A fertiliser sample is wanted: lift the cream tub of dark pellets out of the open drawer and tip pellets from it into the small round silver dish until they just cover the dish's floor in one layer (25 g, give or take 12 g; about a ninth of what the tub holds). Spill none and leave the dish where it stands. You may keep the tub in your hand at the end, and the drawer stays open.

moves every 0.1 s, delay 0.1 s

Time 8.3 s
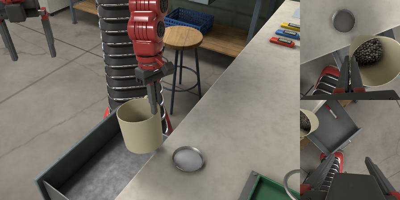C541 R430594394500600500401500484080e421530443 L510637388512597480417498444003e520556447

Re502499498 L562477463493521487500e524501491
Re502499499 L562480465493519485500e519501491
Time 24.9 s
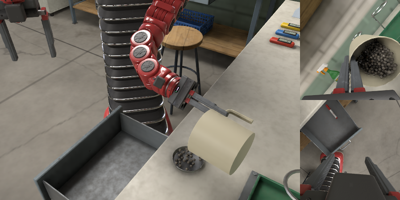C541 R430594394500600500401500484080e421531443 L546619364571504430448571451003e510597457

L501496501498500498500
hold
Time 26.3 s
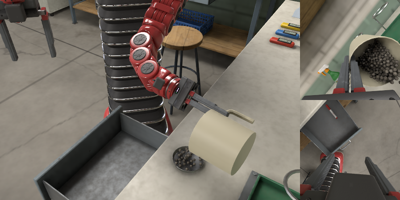C541 R430594394500600500401500484080e421531443 L546618363571501430450571450003e510598456

hold
hold
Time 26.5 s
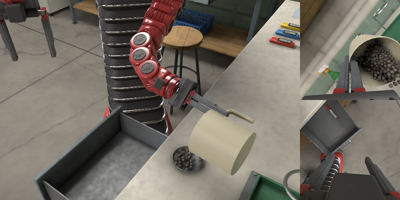C541 R430594394500600500401500484080e421531443 L546618363571501430450571450003e510598456

L507500498504500505500
L512503493509500511500e512476488
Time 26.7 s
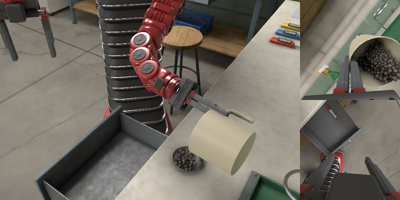C541 R430594394500600500401500484080e421531443 L546618363571502430450571451003e510597456

L515506491513500515500e517464485
L513509493515500518500e518458484
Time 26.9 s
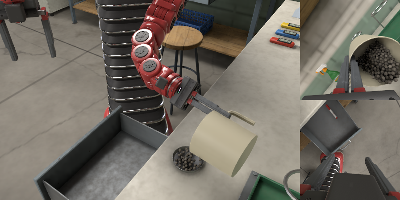C541 R430594394500600500401500484080e421531443 L549619361571512431445570455003e512592454

L509512496516500518500e515457484
L505511497516500519500e513456483
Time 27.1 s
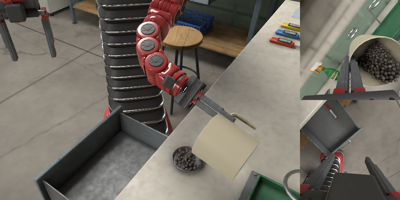C541 R430594394500600500401500484080e421531443 L550621360569524432438568461003e515585452

L502510501516500519500e512453482
L498507504516500520500e509449484
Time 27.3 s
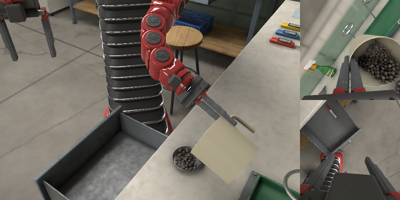C541 R430594394500600500401500484080e421531443 L551623360567537435432565467003e517578449

L495508507517500520500e508450483
L495508508517500520500e506454483
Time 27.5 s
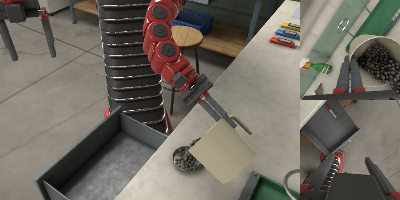C541 R430594394500600500401500484080e421531443 L550625360562549439425561473003e518570447

Re502499498 L494508508517500520500e506464483
L491511509516500520500
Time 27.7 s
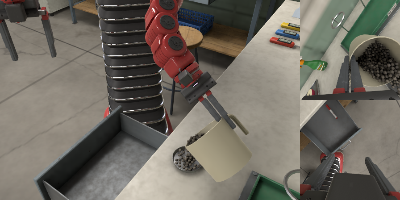C541 R430594395500600500401500484080e421531443 L550627361557561445420556479003e519563444

L490508509513500516500
L489508511509500512500
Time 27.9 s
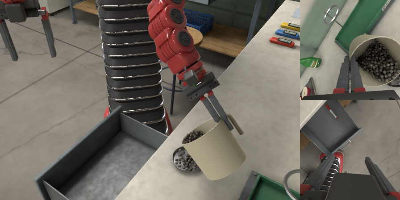C541 R430594394500600500401500484080e421531443 L548629362550571451414549483003e520559442

L488506512506500509500
L488504513505500507500
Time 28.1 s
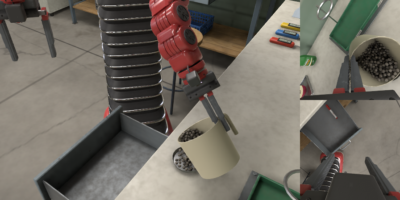C541 R430594394500600500401500484080e421531443 L547630364547575453412545485003e520558442

L487503513505500507500
L486502513506500507500
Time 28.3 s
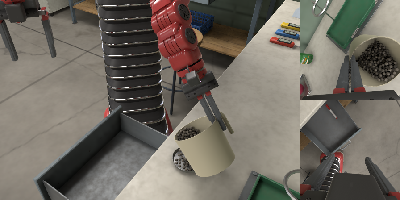C541 R430594394500600500401500484080e421531443 L545631365544578455411543486003e520556442

L487502514506500507500
L487501514506500507500
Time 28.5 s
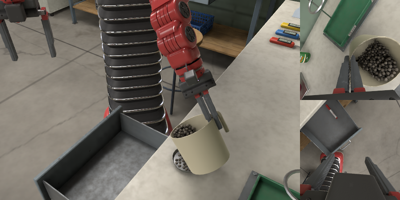C541 R430594395500600500401500484080e421531443 L542631367541581458409540488003e519554442

L488496514505500507500
L488491513505500506500e504494501
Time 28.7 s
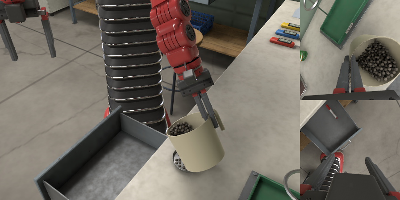C541 R430594394500600500401500484080e421531443 L541632369539583461408537489003e519552442

L488491512505500506500e507499502
L488495511505500506500e510506503
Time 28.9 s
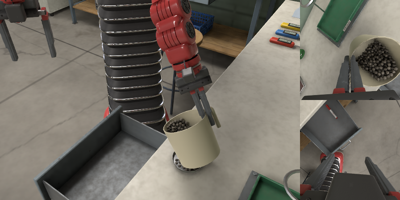C541 R430594394500600500401500484080e421531443 L539630371537585463407535490003e520550442

L491504510e508513502
L495509507e508519502
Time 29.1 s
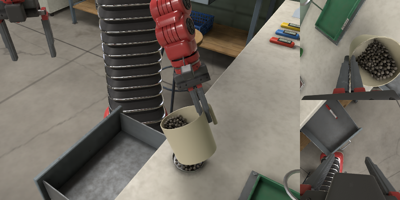C541 R430594395500600500401500484080e421531443 L537631372534587465406533491003e521551443

L501507502500500501500e505519500
L505504498498500499500
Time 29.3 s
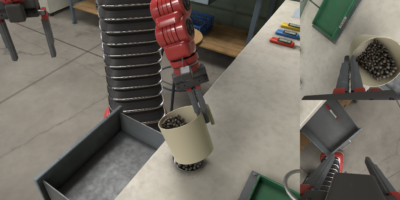C541 R430594394500600500401500484080e421531443 L536632373533588466406532491003e522553443

L509500494496500497500
L512496491495500496500
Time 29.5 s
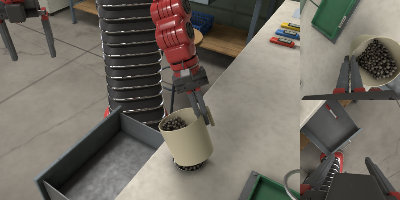C541 R430594394500600500401500484080e421531443 L538633372534587465406533491003e522555443

L513495490494500495500
L513493491494500495500
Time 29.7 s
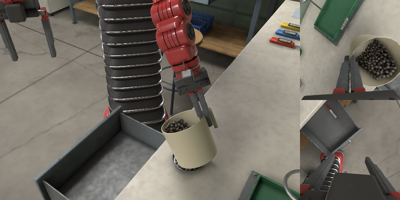C541 R430594394500600500401500484080e421531443 L540633370537585463407536490003e522556443

L509487494
L502482500499500499500e502502501
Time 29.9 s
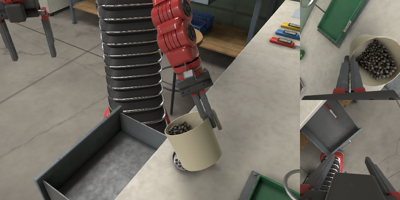C541 R430594394500600500401500484080e421531443 L541632368539583460408538489003e522557443

L486482512504500505500e503503504
Re502499498 L468487524510500511500e502504504
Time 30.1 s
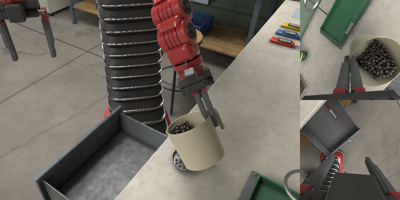C541 R430594394500600500401500484080e421531443 L541629369539583461408538488003e523556443

Re502499499 L453496532513500517500e498503503
L446504538516500519500e496499500
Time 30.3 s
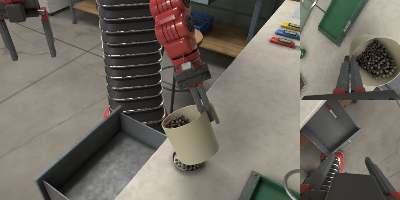C541 R430594395500600500401500484080e421531443 L535628373533588466406532491003e523556445

L445510539516500519500
L448510537516500518500
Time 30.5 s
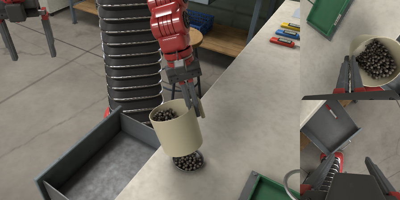C541 R430594395500600500401500484080e421531443 L527629379524593474403523493003e522556445

L457509530513501515500
L469507524510501511500
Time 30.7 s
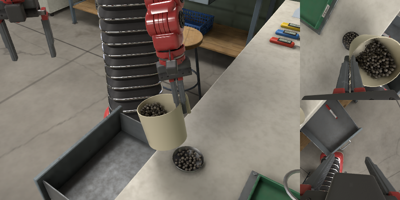C541 R430594394500600500401500484080e421531443 L519631384516597481401516495003e521557445

L481503515505500507500
L491502510503500504500
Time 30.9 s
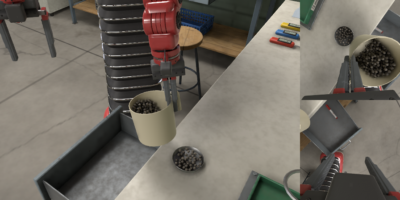C541 R430594394500600500401500484080e421531443 L515632386512598485401512496003e521558445

hold
hold
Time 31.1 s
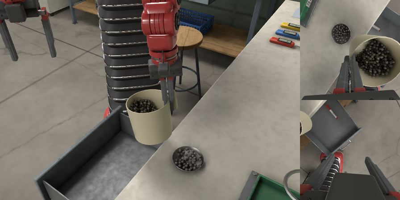C541 R430594394500600500401500484080e421531443 L514632387511598486401510496003e521559445

hold
hold
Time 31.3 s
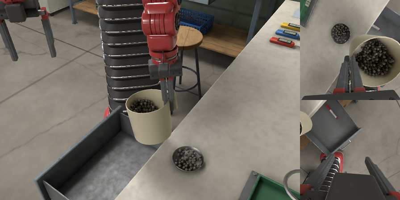C541 R430594394500600500401500484080e421531443 L514632387511598486401510496003e521559444

hold
hold
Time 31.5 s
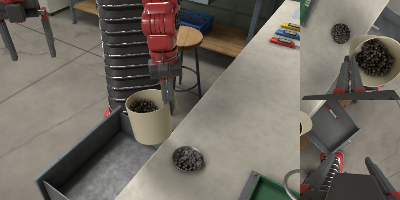C541 R430594394500600500401500484080e421531443 L514632387511598486401510496003e521559444

hold
hold
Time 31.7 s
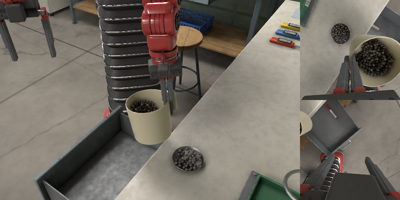C541 R430594394500600500401500484080e421531443 L514632387511598486401510496003e521559444

hold
hold
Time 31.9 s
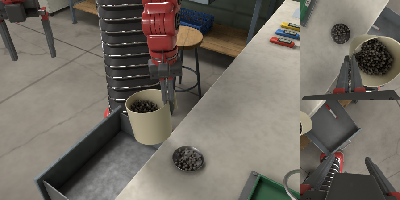C541 R430594394500600500401500484080e421531443 L514632387511598486401510496003e521559444

hold
hold
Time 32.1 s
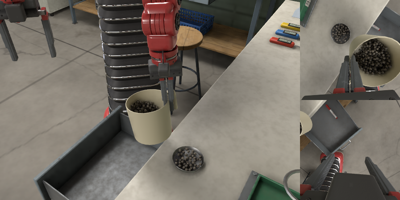C541 R430594394500600500401500484080e421531443 L514632387511598486401510496003e521559444

hold
hold
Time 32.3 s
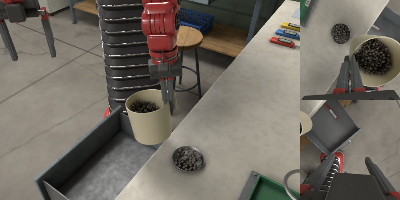C541 R430594394500600500401500484080e421531443 L514632387511598486401510496003e521559444

hold
hold
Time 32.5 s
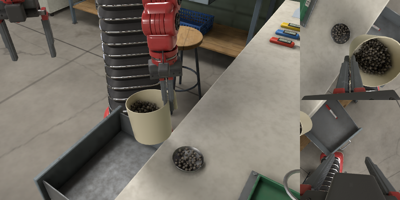C541 R430594394500600500401500484080e421531443 L514632387511598486401510496003e521559444

hold
hold
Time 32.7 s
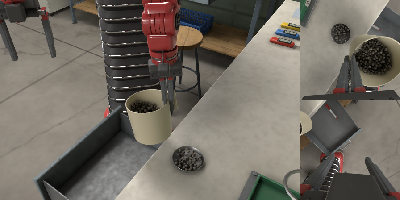C541 R430594394500600500401500484080e421531443 L514632387511598486401510496003e521559444

hold
hold
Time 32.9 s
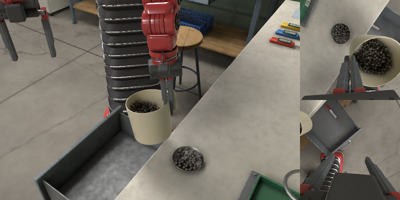C541 R430594394500600500401500484080e421531443 L514632387511598486401510496003e521559444

done
